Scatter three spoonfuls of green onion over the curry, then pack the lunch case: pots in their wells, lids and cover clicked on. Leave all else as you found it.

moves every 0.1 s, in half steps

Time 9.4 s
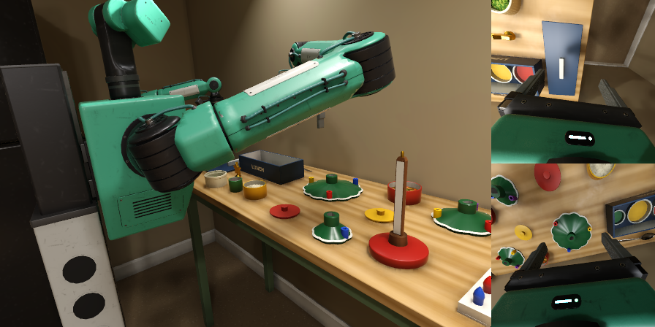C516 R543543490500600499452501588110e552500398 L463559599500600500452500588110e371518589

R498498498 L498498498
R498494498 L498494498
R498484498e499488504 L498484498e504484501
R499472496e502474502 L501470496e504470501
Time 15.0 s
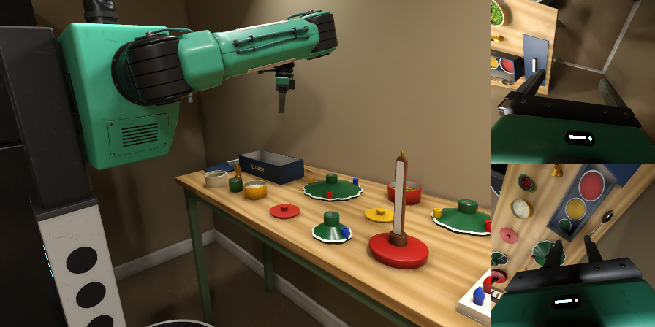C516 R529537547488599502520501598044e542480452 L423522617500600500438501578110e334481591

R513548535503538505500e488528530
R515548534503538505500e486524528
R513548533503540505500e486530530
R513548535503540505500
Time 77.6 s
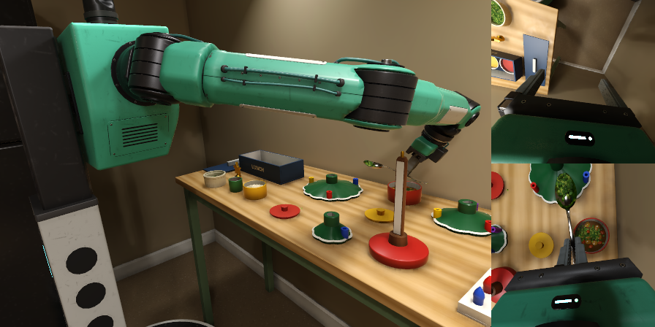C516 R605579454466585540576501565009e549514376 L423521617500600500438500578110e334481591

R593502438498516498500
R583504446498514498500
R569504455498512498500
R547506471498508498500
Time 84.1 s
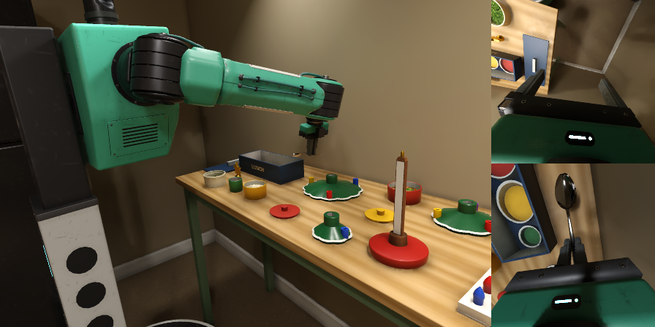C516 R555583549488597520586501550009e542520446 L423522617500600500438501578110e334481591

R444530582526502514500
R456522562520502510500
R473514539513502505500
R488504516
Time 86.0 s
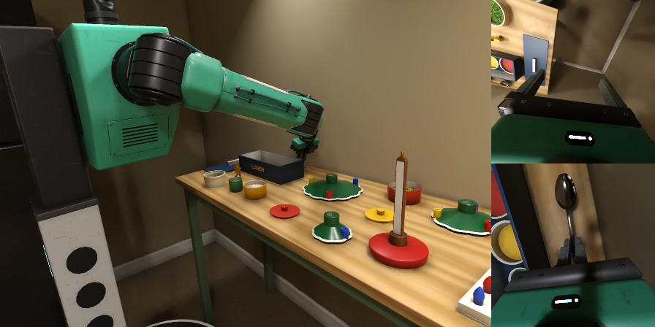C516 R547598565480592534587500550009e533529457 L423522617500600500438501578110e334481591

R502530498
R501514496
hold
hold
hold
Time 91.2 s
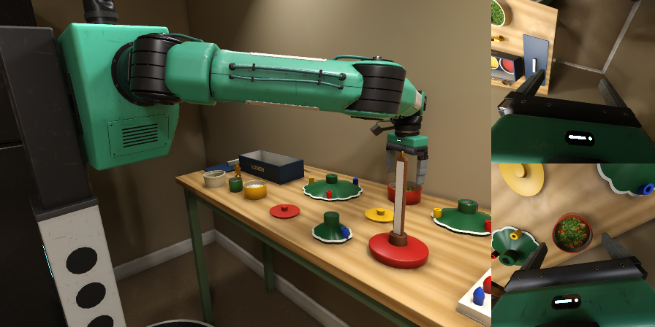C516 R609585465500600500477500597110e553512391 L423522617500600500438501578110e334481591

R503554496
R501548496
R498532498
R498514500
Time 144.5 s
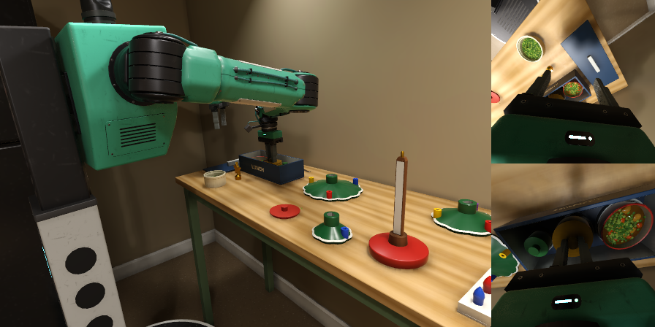C516 R517587552502600498449503586020e534514463 L467549576500600500523500597087e380474599

R503496495
R501486494
R499480496
hold
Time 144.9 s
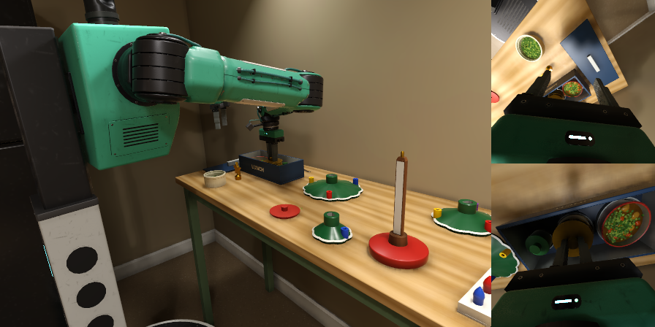C516 R518585552500600500449500586020e535514461 L468549576500600500523500597087e379474599

R496490497
hold
hold
hold
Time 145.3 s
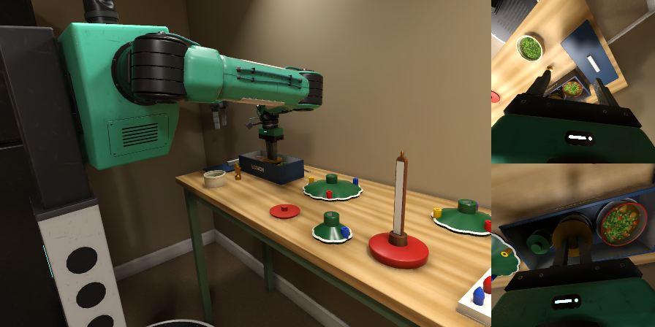C516 R518584552500600500449500586020e535513461 L467549576500600500523500597087e379474599

hold
hold
R500490498
R502480498
R504466501
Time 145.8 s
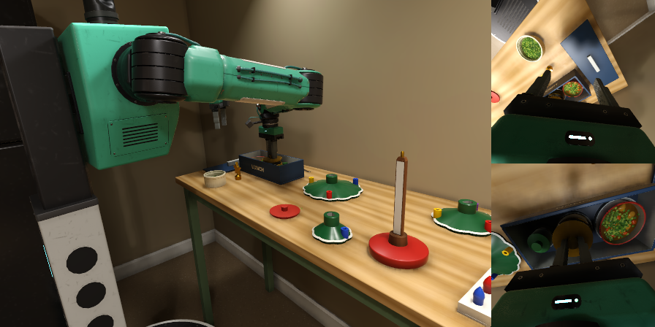C516 R518582552500600500449500586020e536512461 L468549576500600500523500597087e379474599

R505462503
R504472503
R502488500
hold
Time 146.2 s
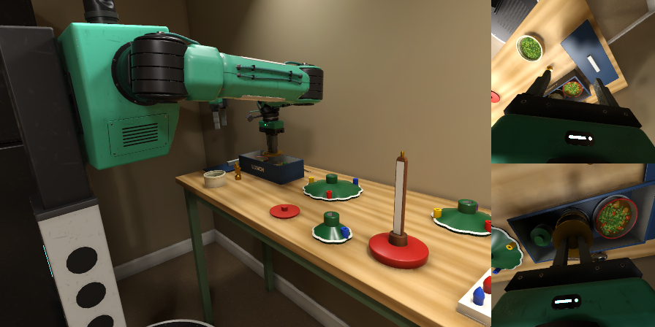C516 R519577553500600500449500586020e536509461 L467549576500600500523500597087e379474599

hold
hold
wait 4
R497512493503500496500
R493526492506500493500
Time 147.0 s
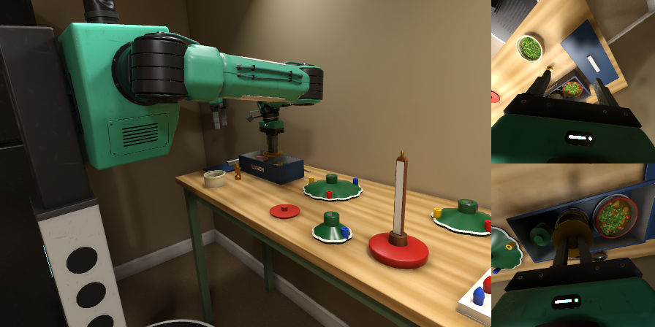C516 R519578553501600500449500586020e536510461 L468549576500600500523500597087e379474599

R493536492506500493500
R497536495503500495500
R501526496
R500514498
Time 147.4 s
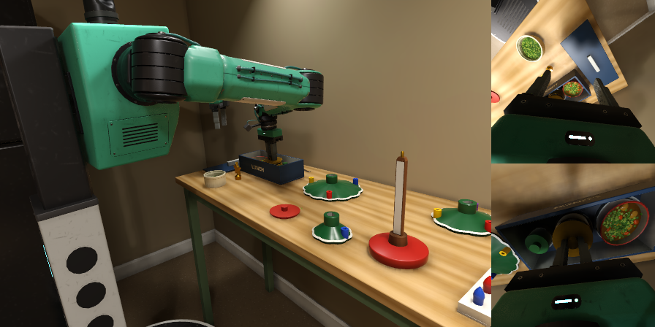C516 R518585552505600503449500586020e536513461 L468549576500600500523500597087e379474599

R499506496
R495502495
R495500495
R495500495
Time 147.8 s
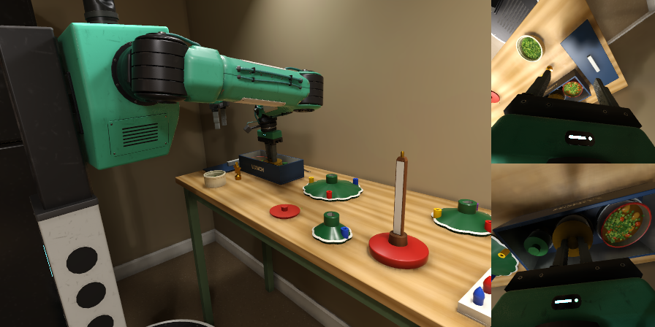C516 R518586552505600503449500586020e536513460 L468549576500600500523500597087e379474599

R497502495500500502500
R497504495497500505500
R499506496496500507500
R501508496496500507500
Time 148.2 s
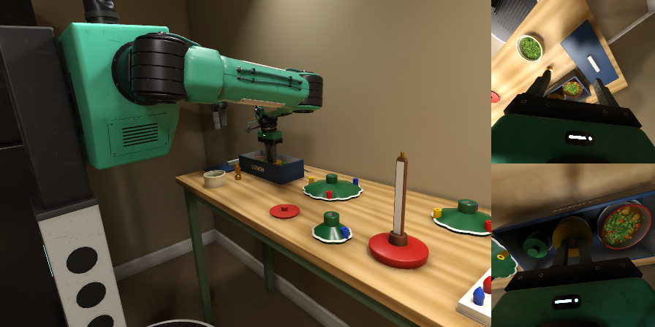C516 R517587552502600502449500586020e535514461 L468549576500600500523500597087e379474599

R503516496497500504500
R503526496
R503536496
R503542496
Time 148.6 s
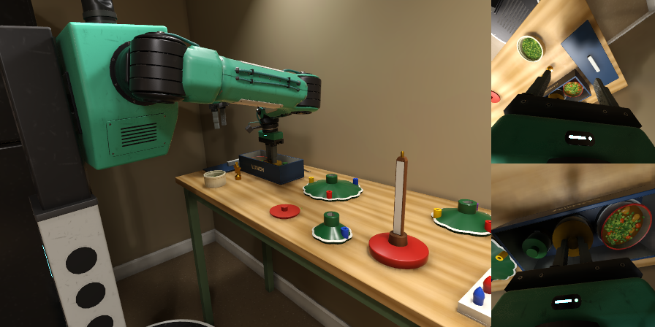C516 R517588552500600501449499586020e534515461 L467549575500600500523500597087e379474599

R503544495
hold
R501536494
R501524494
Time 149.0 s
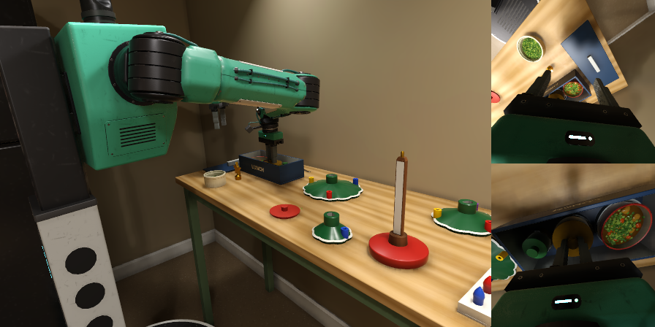C516 R517588552500600501449500586020e534515462 L467549575500600500523500597087e380474599

R501508494
R501492494
R501480496
R499472496
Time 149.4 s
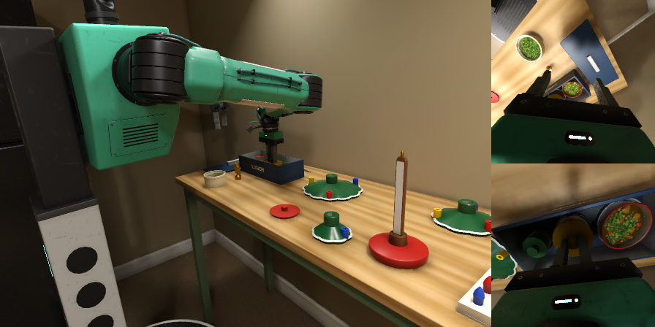C516 R518587552500600500449500586020e535514461 L468549576500600500523500597087e379474599

R497476495
hold
R500496498
hold
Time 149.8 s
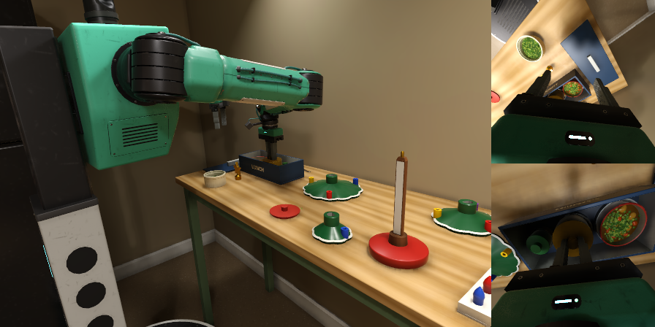C516 R518584552500600500449500586020e535513461 L467549576500600500523500597087e379474599

hold
hold
hold
R499504496 L491498506
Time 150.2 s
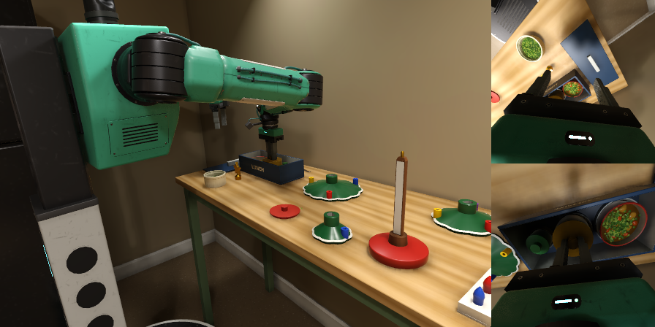C516 R518584552500600500449500586020e535513461 L467549576500600500523500597087e379474599

R498510498 L481498521
R498516498 L465498540
R498516498500500500510 L452498555
R499508496500500500507 L444498564e437512497
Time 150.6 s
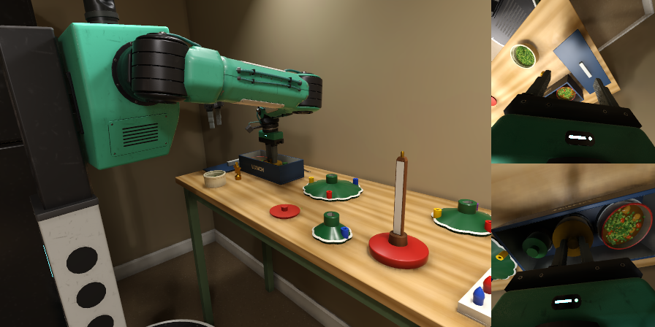C516 R517587552500600501448499586029e535515461 L459549586500600500523500597087e370476600

R501498496 L446498562e446508495
R501486496 L460498545
R501468496500500500517 L476498528
R501446488 L489498512
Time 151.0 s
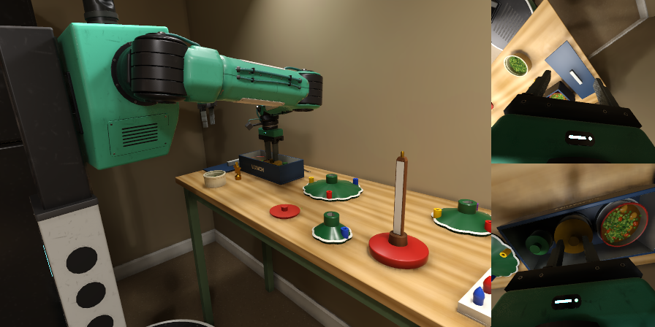C516 R518583552500600500449500586044e535513461 L452549595501600500523500597087e360478599

R499438475 L495498503
R501454447
R499480418
R501498398
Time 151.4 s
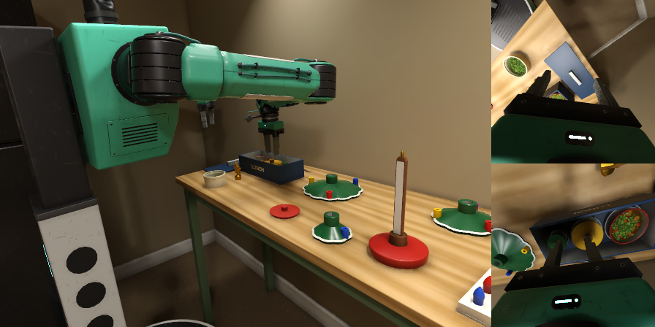C516 R517576539500600500448500586044e542508452 L452549595500600500523500597087e359478599

R500502392
R499506387
R499506387
R499508389
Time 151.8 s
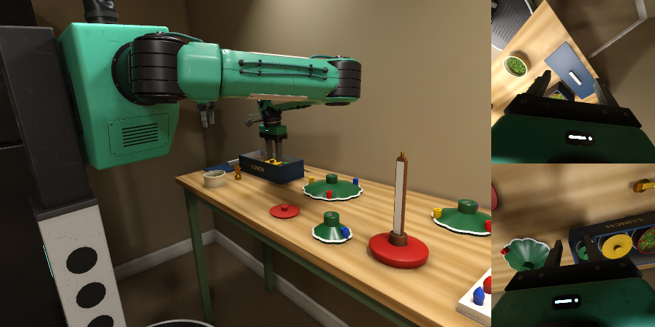C516 R517577517501600501448500586044e550508432 L452549595500600500523500597087e359478599

R499510389
R499514387
R501514390
R501514390e508496406
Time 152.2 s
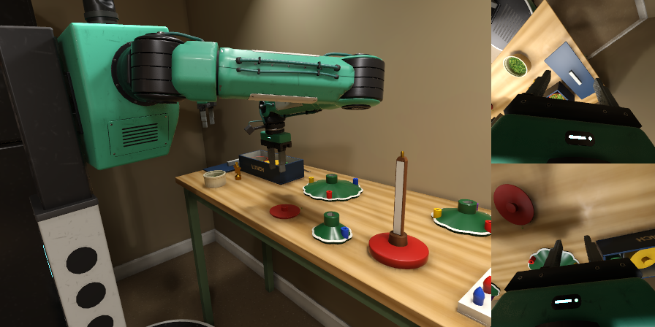C516 R517579497500600501448500586044e554509412 L452549595500600500523500597087e359478599

R501514390
R500516392
R498516391
R498516393
